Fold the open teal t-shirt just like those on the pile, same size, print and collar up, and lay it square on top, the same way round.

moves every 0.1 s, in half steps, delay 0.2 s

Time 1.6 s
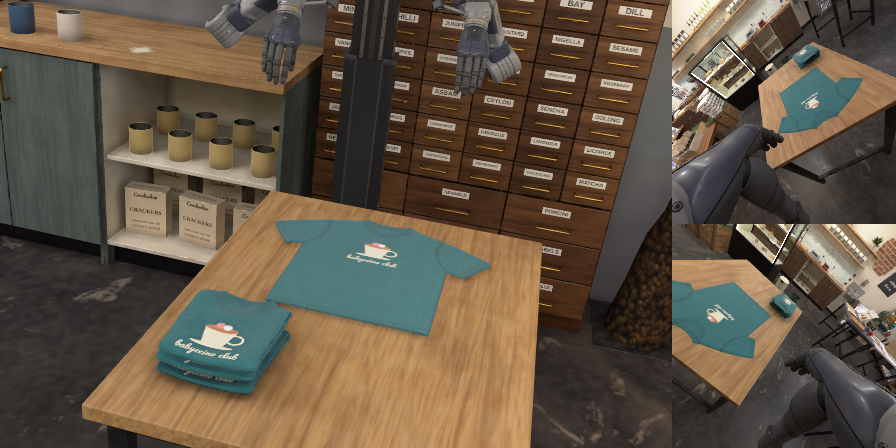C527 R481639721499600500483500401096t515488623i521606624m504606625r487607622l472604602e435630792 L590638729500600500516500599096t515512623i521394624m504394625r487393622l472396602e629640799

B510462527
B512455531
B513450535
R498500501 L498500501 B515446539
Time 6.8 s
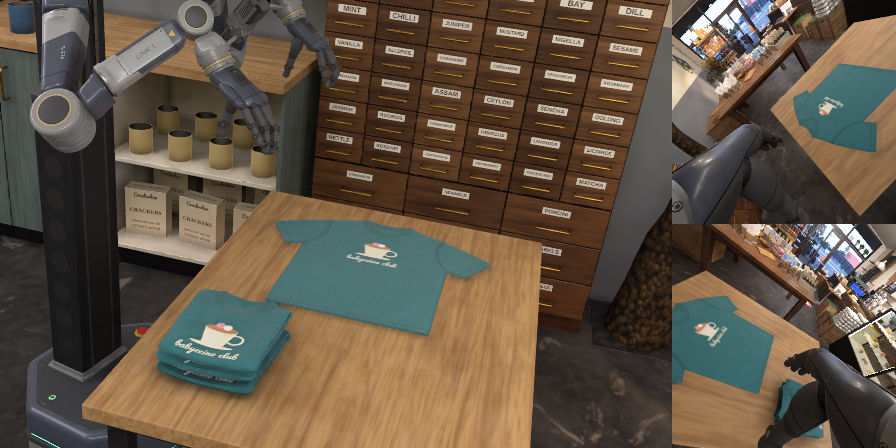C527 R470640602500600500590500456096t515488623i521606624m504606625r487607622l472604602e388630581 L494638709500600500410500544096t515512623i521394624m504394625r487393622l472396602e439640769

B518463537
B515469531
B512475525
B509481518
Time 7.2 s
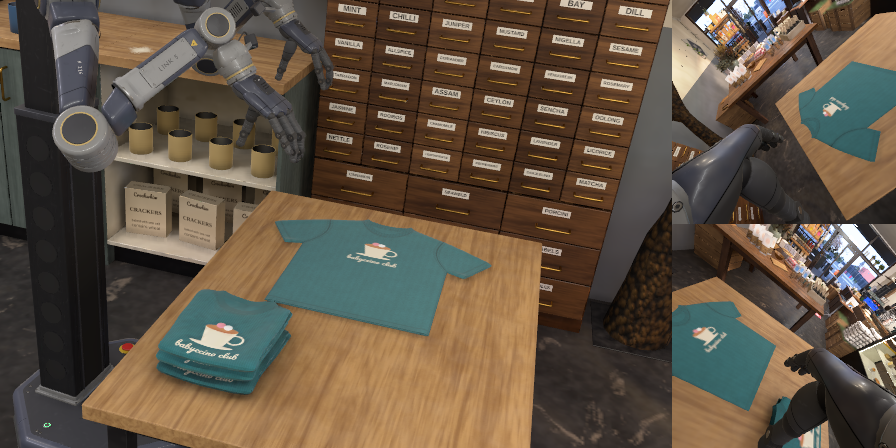C527 R481640593500600500595500468096t515488623i521606624m504606625r487607622l472604602e404630562 L491638703500600500405500532096t515512623i521394624m504394625r487393622l472396602e428640755

B505488512
hold
hold
hold
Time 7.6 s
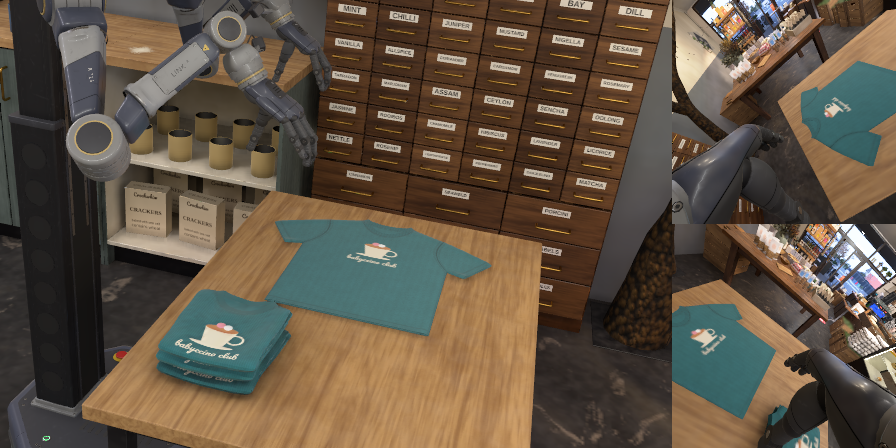C527 R486640590500600500596500473096t515488623i521606624m504606625r487607622l472604602e411630553 L490638700500600500404500527096t515512623i521394624m504394625r487393622l472396602e424640748

hold
hold
hold
hold
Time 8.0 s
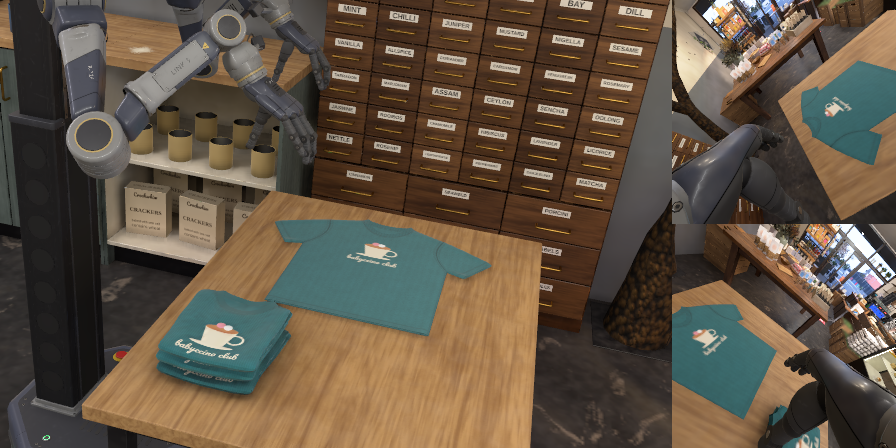C527 R485639592500600500596500473096t515488623i521606624m504606625r487607622l472604602e411630554 L490638702500600500404500527096t515512623i521394624m504394625r487393622l472396602e424640748

hold
hold
hold
R498506501e500508500 L498506501e503508501
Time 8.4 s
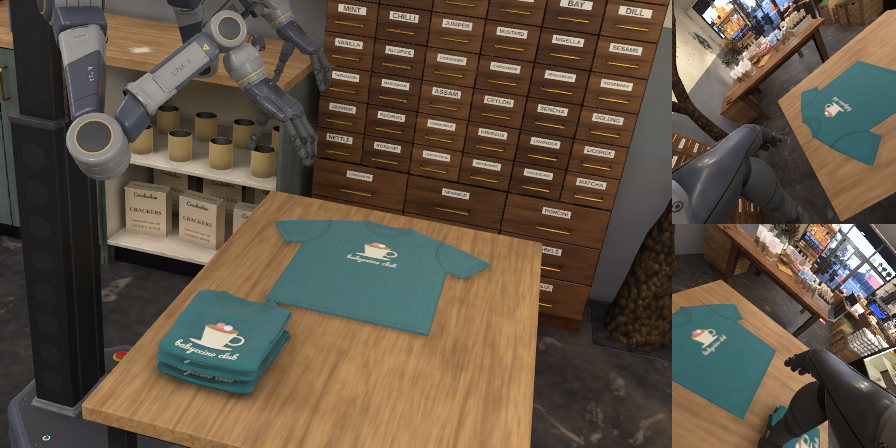C527 R485640591500600500596500473096t515488623i521606624m504606625r487607622l472604602e411630554 L490638701500600500404500527096t515512623i521394624m504394625r487393622l472396602e424640748

R499520498e500522500 L499520498e503520501
R499536498e500534500 L499536498e499534498
R497546499e496544501 L497546499e491544494
R497548499e495546503 L497548502e490546492
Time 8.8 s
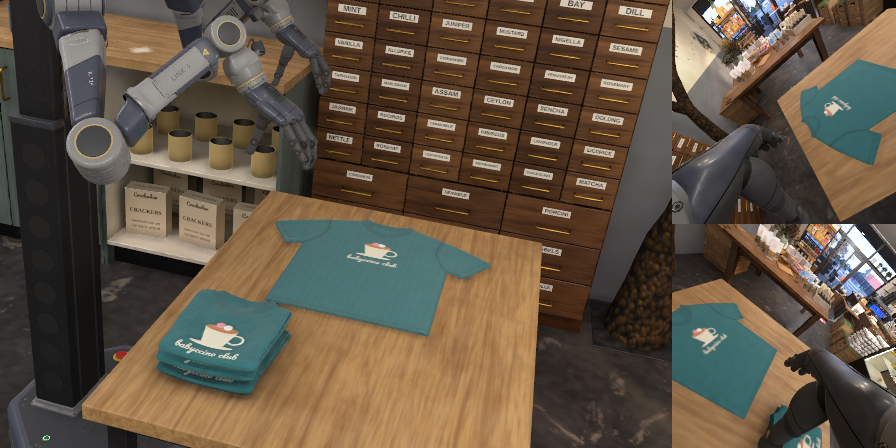C527 R485643591500600500596500473096t515488623i521606624m504606625r487607622l472604602e411632554 L490641701500600500404500527096t515512623i521394624m504394625r487393622l472396602e424642748

R497542499e498542501 L497542502e498542497
R498538501e502540499 L497538499e503540501
R498538501e502538499 L497538499e503538501
R497538499e502538499 L497538499e501538502
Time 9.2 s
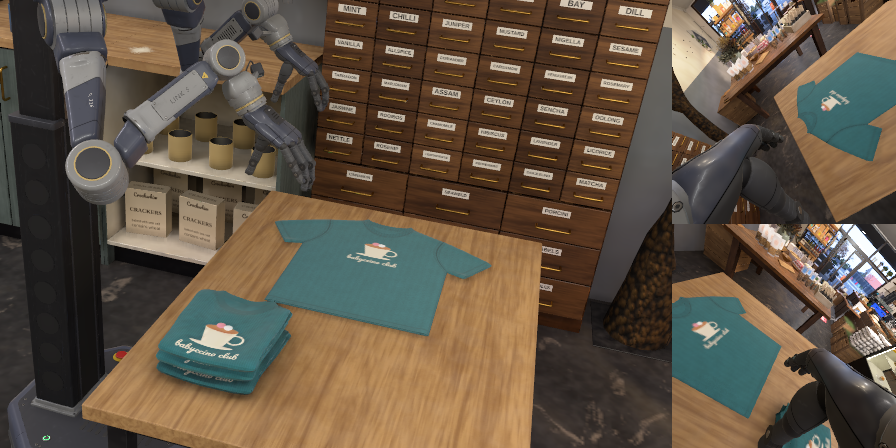C527 R485654591500600500596500473096t515488623i521606624m504606625r487607622l472604602e410642554 L490652701500600500404500527096t515512623i521394624m504394625r487393622l472396602e422652746

R497538499e500540500 L498538501e503538501
R497534499e504538499 L498534501e507536503
R498524501e509530496 L497524499e517530511
R498510501e509514496 L497510499e514514510
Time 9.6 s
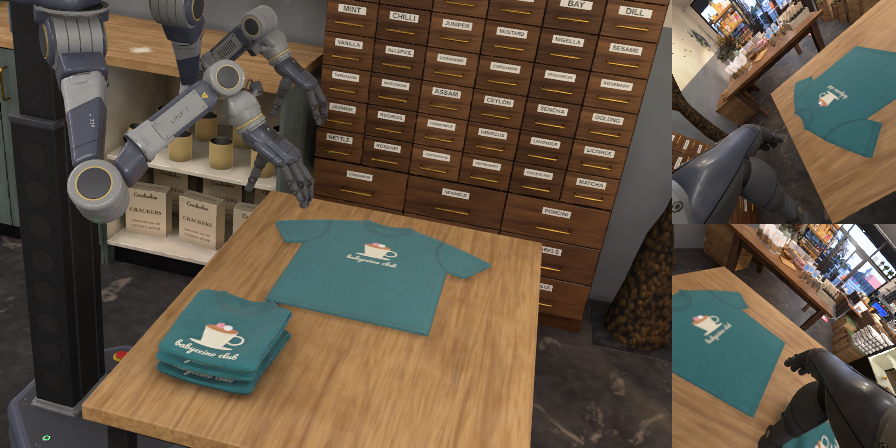C527 R485662591500600500596500473096t515488623i521606624m504606625r487607622l472604602e410651554 L490660701500600500404500527096t515512623i521394624m504394625r487393622l472396602e422661747

hold
hold
R496500501
hold
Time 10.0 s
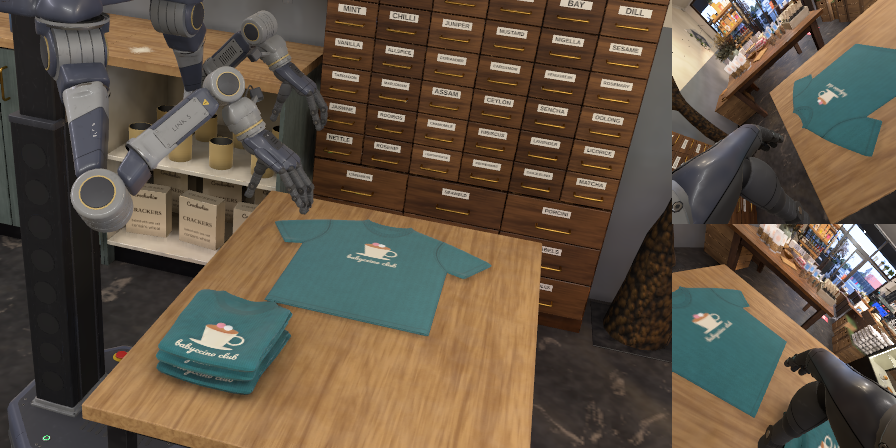C527 R486664591500600500596500473096t515488623i521606624m504606625r487607622l472604602e412655553 L490663701500600500404500527096t515512623i521394624m504394625r487393622l472396602e424665748

R500500500t500504501i500496501m500496500r500496500l500497502 L501500497t500496501i500504501m500504500r500504500l500503502
R507506496t500512501i500488501m500488500r500488500l500491505 L511502488t500489501i500512501m500512500r500512500l500509505
R513512491i500486501m500488500r500488500 L524506479t500489501i500514501m500512500r500512500
R518518488t500512500i500489500m500488500r500489500l501491504 L535510470t500487500i500511500m500512500r500512500l501509504
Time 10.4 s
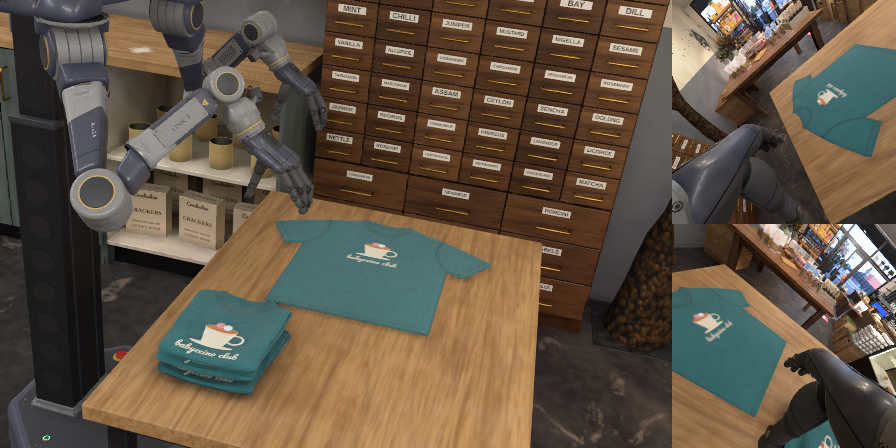C527 R486665591500600500596500473096t515491624i521602625m504604625r488604622l472603603e411655553 L490663701500600500404500527096t515509624i521398625m504396625r488396622l472397603e425665748

R522522486t500512500i500489500m500488500r500488500l501490503 L541512463t500488500i500511500m500512500r500512500l501510503
R525526483t500513500i500489500m500488500r500488500l500490502 L544516458t500488500i500511500m500512500r500512500l500510502
R525530483t500505500i500499500m500499500r500494500l500494501 L546520457t500496500i500501500m500501500r500506500l500506501
R525534483t501516499i500494500m500497500r500495500l500495500 L551526457t501484499i500506500m500503500r500505500l500505500e543492486
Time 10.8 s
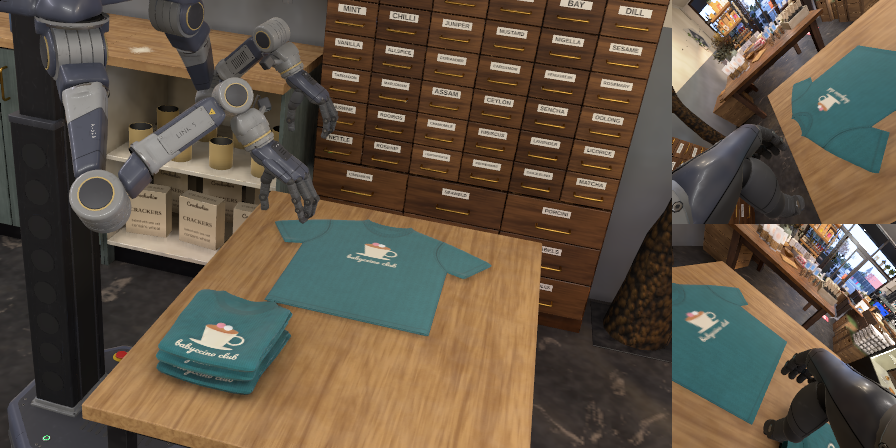C527 R491669588499600500596501473064t515507624i521585626m504587625r488587622l473589609e411656554 L499665694499600500404499527064t515493624i521415626m504413625r488413622l473411609e433663747

R526538485t500499500i500499500m500499500 L551532457t500497500i500503500m500504500e538494484
R523540487t501512499i500491499m500494499 L547538459499498498500t500499500e533498481
R519542489501498497500t499496500i500499500m500496500 L544542461e527500479
R516544492 L542546465
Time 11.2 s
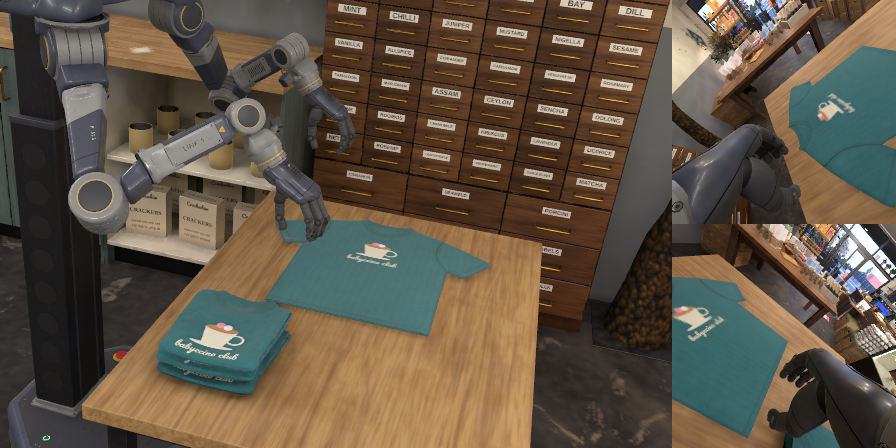C527 R497678585499600500596501473050t515516624i521580626m504583625r488581622l473582609e410657555 L511672684499600500404499527048t516483624i521420626m504419625r488420622l473418609e443662744

R512546497 L536548471
R511548498500500500500t500498500e496508508 L531550477
R509546499e494506506 L527550482
R508544497 L523554484
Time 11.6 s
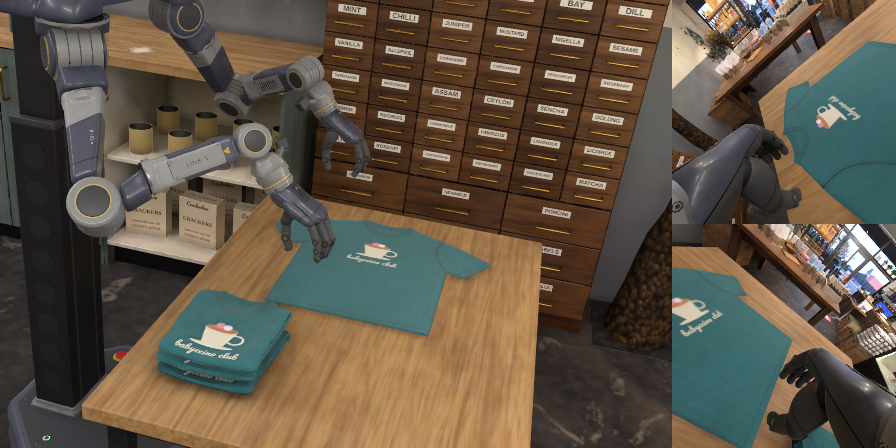C527 R501688584500600500596500474049t515514624i521579626m504579625r488580622l473582609e408660557 L520683677499600500404500527050t515486624i521420626m504420625r488420622l473418609e448662740

R506542498 L518558488
R502540499 L513556491500498500500
R500534500 L510550493
R500528500 L507542496e497504495
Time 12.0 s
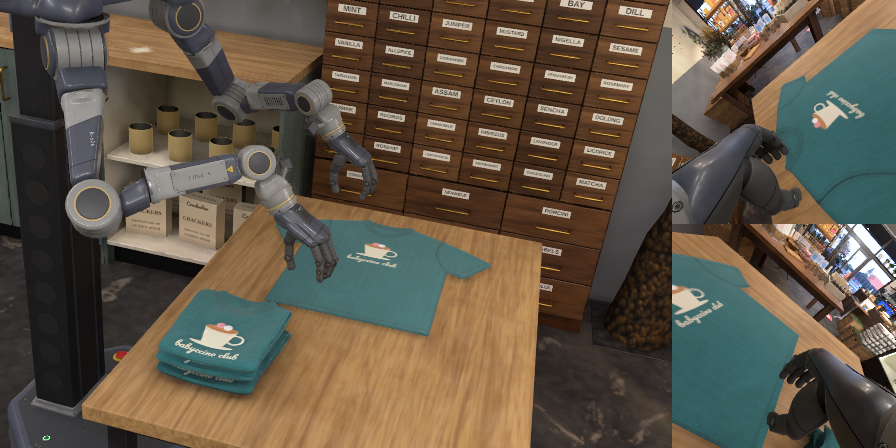C527 R503698583500600500596500474049t515514624i521579626m504579625r488580622l473582609e406662559 L525695674499600500404500526050t515486624i521420626m504420625r488420622l473418609e448664736

R500522500 L506534498
R498514501 L503518501
R498504501500498500500
R497498499
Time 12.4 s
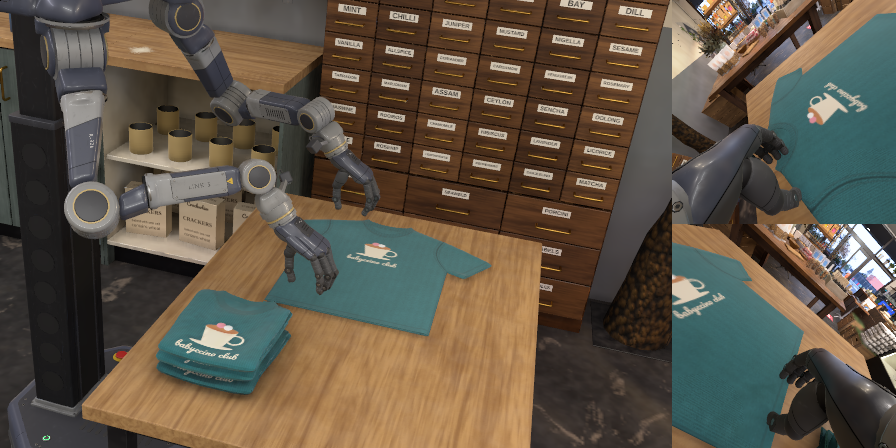C527 R503704583500600500596500474049t515514624i521579626m504579625r488580622l473582609e405664561 L527704673499600500403499526050t515486624i521420626m504420625r488420622l473418609e447666735

hold
L498500501
hold
hold
hold
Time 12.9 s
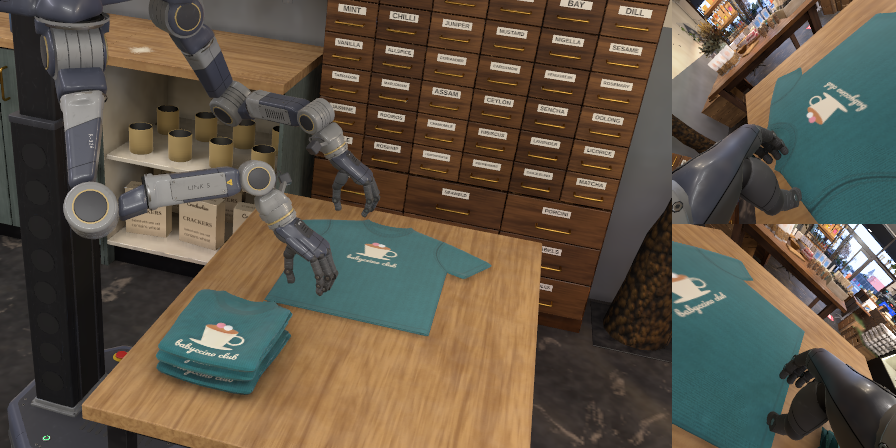C527 R503704583500600500597500475049t515514624i521579626m504579625r488580622l473582609e404664562 L527704673500600500403500526050t515486624i521420626m504420625r488420622l473418609e447666734

hold
R498502501 L497502499
R498508501499500498500 L497508499501500497500
R498514501 L500514500
R497516499 L500516500499500498500
R497516499501500497500 L497516499
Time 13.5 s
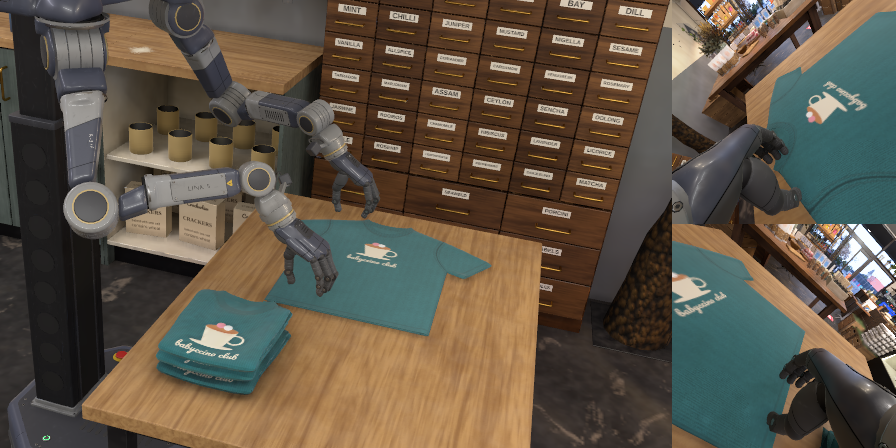C527 R503705583500600500597500475049t515514624i521579626m504579625r488580622l473582609e404665562 L527706673500600500403500526050t515486624i521420626m504420625r488420622l473418609e446666734

R497516499 L498518501
R497514499e497500499 L498514501501500497500
R498510501499500498500e501498497 L497510499
R498506501
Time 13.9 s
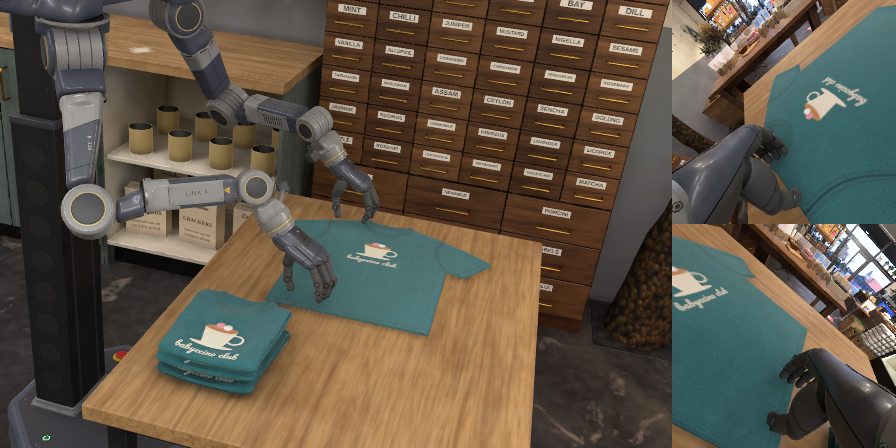C527 R503709583501600500597499475049t515514624i521579626m504579625r488580622l473582609e402666563 L528710673501600500403501526050t515486624i521420626m504420625r488420622l473418609e444668733

hold
hold
hold
hold
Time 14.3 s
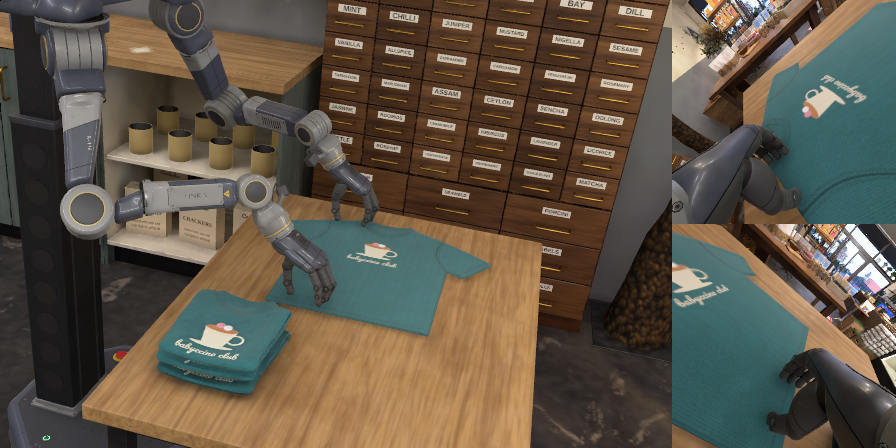C527 R503711583502600500597498475049t515514624i521579626m504579625r488580622l473582609e402666563 L528711672502600500403502526050t515486624i521420626m504420625r488420622l473418609e443668733

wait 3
R499500498
R499502498 L498500501
R498504501 L498502501
R498506501
R498506501
R498506501 L498502501
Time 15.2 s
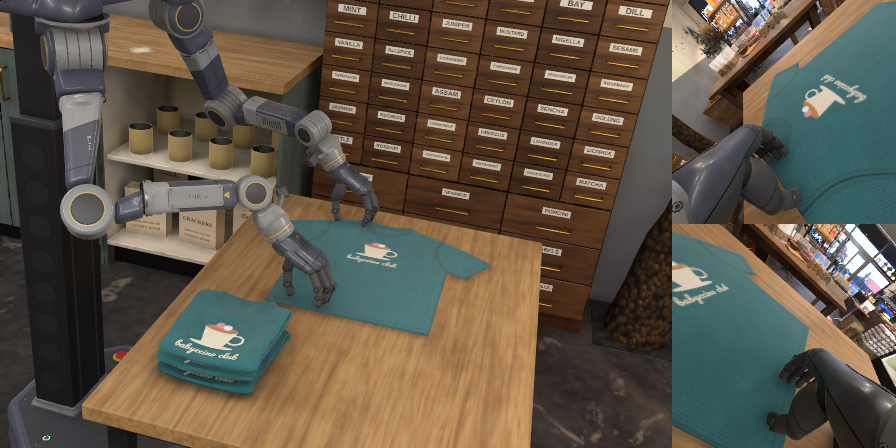C527 R503712583502600500597498475049t515514624i521579626m504579625r488580622l473582609e402666563 L528711673502600500403502526050t515486624i521420626m504420625r488420622l473418609e443668733

R497506499
R497506499 L497502499
hold
L500502500
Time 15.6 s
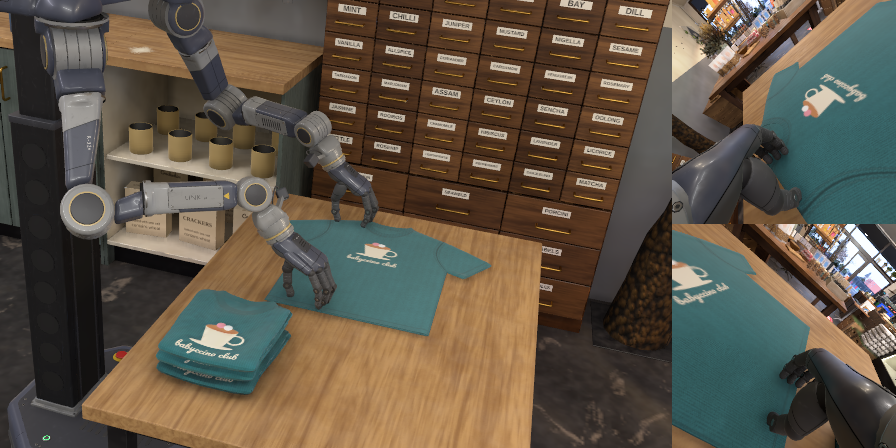C527 R503712583502600500597498475049t515514624i521579626m504579625r488580622l473582609e402666564 L527712673502600500403502526050t515486624i521420626m504420625r488420622l473418609e443668733

hold
L498502501
Rt501500501i500500499
Lt499500500
hold
R498508501
Ri500500501
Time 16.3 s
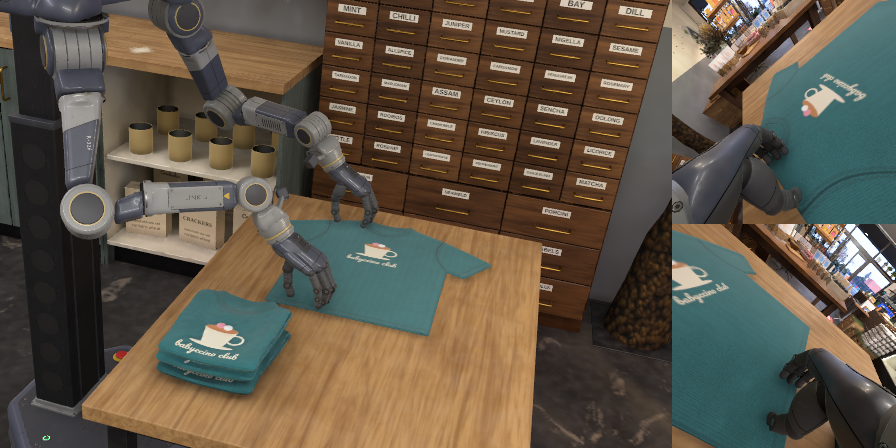C527 R503712583502600500597498475049t515514625i521579625m504579625r488580622l473582609e402666564 L527712673502600500403502526050t515486624i521420626m504420625r488420622l473418609e443668733

Lm500501500
Li500501499
L500504500
R496506501t501500500
Rt500503500i500498500m500499500r500493500l500494500 L498504501t500496500i500501500m500501500r500506500l500506500
R498508501t501509498i500495499m500497499l500493500 Lt500489499i500505500m500503499
Rt501514498i500492499m500496499 Lt501483497i500508499m500504499r500505500
Ri500493499m500496499r500497500l500497500 Lt501483497i500508499m500505499r500503500l500503500
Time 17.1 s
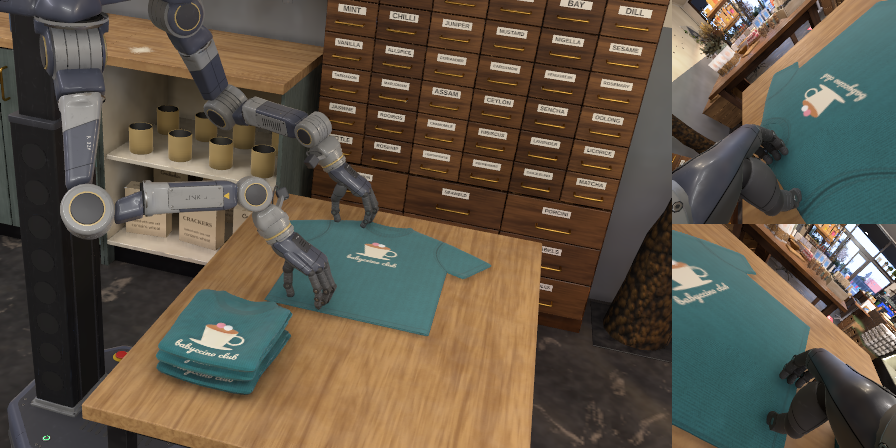C527 R503712583502600500597498475049t515515625i521579626m504579625r488578622l473580609e402666564 L528712673502600500403502526049t515486624i521421625m504421625r488421622l473420609e443668733

Rt501512498i500493499m500495500r500497500l500497500 Lt501488498i500507500m500505500r500504500l500504500
Rt500506499r500496500l500496500 Lt500497500m500504500r500505500l500505500
Rt500501500i500497500m500497500r500496500l500496500 L497504499t499502501i500502500m500503500r500505500l500505500
R496506501t499497501r500496500l500496500 Lt499504501i500501500m500503500r500505500l500504500
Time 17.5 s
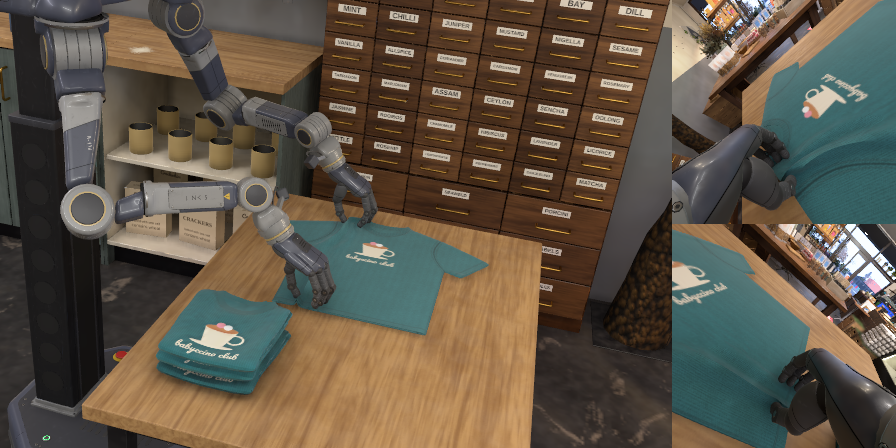C527 R503713583502600500597498475029t516528623i521571625m504574624r488572622l472574609e402666564 L528712673502600500403502526025t516468622i521430624m504427624r488428622l472426609e443668733

Rt499496502i500500501m500499501r500497500 Lt499504502m500502501l500503500
R496508501t499495502m500499501l500498500 Lt499505502i500500501m500501501
Rr500498500l500498500 L496506501r500502500l500502500
Rm500498500r500498500l500498500 Li500501500m500501500r500502500l500502500
